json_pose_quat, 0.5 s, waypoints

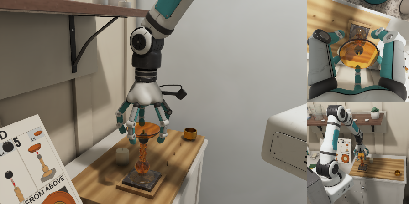R 525 183 198, 0 0 -100, 18 98 0, 109, tips 0 -63 146, 59 -19 147, 37 50 146, -37 50 147, -59 -19 146. Camera -20 587 502, 75 -59 -30, -61 -79 4
{"arm": {"position": [0.525, 0.183, 0.198], "rotation": [0.000, -0.090, -0.996, 0.000], "gripper": 0.109, "thumb": [0.000, -0.063, 0.146], "index": [0.059, -0.019, 0.147], "middle": [0.037, 0.050, 0.146], "ring": [-0.037, 0.050, 0.147], "little": [-0.059, -0.019, 0.146]}}

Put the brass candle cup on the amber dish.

{"arm": {"position": [0.512, 0.167, 0.238], "gripper": 0.093, "thumb": [0.000, -0.053, 0.146], "index": [0.051, -0.016, 0.147], "middle": [0.031, 0.043, 0.146], "ring": [-0.032, 0.043, 0.147], "little": [-0.050, -0.016, 0.146]}}
